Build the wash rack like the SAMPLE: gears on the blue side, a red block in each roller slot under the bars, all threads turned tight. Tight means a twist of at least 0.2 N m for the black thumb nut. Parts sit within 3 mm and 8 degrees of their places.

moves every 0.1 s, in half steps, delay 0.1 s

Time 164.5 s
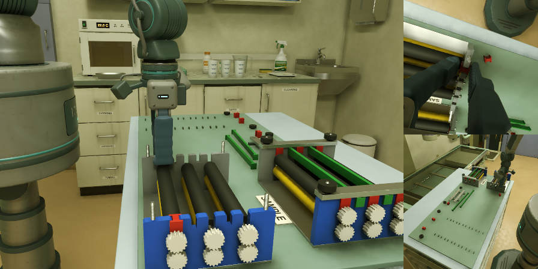C516 R480554393500600502482498598023e445403413

R506450525500504500500
R515442551500508500500
R529458586500518500500
R536484612500526500500
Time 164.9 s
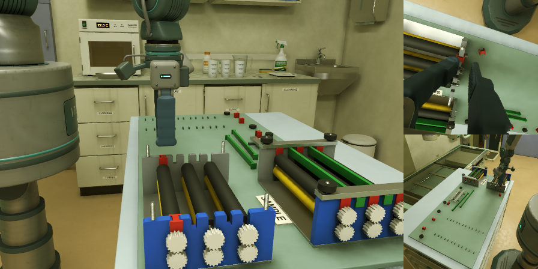C516 R483544400500600502486498599023e442396423

R542500623500528500500
R542504624502530500500
R542506626502530500500
R541508626502530498500
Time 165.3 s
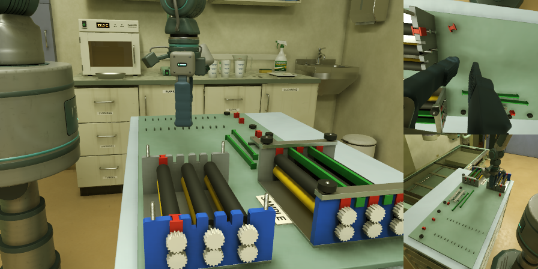C516 R491544422500600501505499600023e447396435

R542508626502530498500
R544506627502530500500
R543506628502530500500
R542508627501530498500
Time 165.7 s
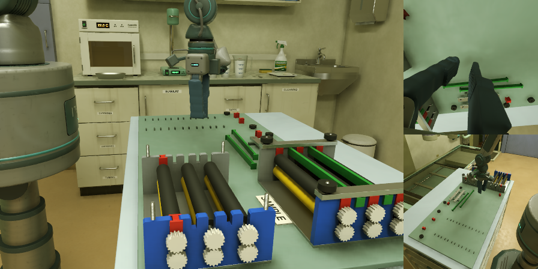C516 R500546449500600501527499596023e452398451

R541508625502530499500
R543506625502530499500
R544506625502532499500
R543508625502530499500
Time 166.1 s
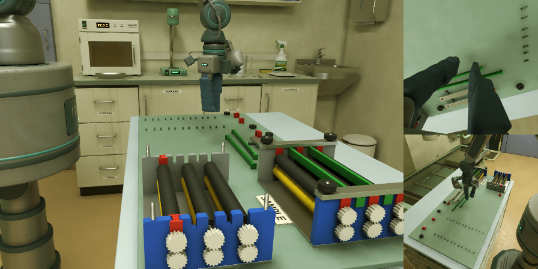C516 R510548475500600500548500588023e456404467

R543508624502530499500
R542506625502530499500
R541506623502530499500
R543508623501530499500
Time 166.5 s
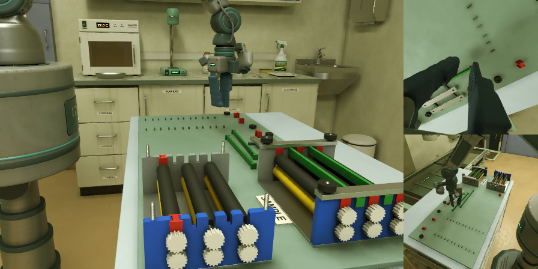C516 R520550502500600500566500575023e460413482

R544508623503530500500
R544506622503530500500
R542506621501530498500
R540510619501528498500
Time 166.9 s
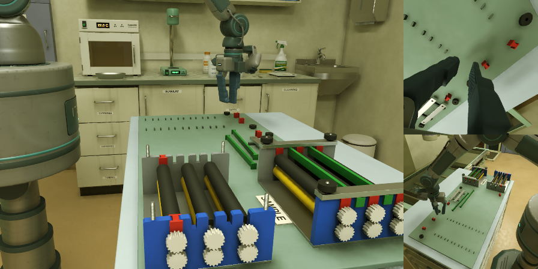C516 R529552528500600499581501558023e462426496

R535524605503526499500
R529534583503520499500
R519536547503512499500
R509528519503506499500
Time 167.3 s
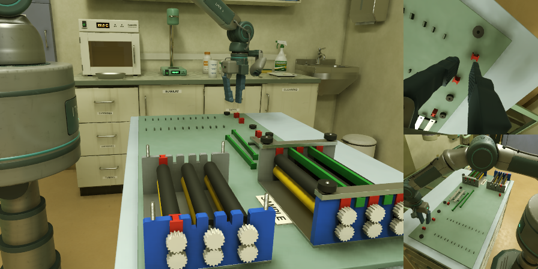C516 R537557551499600499591501542023e465448507

R502514501
hold
hold
R499498497
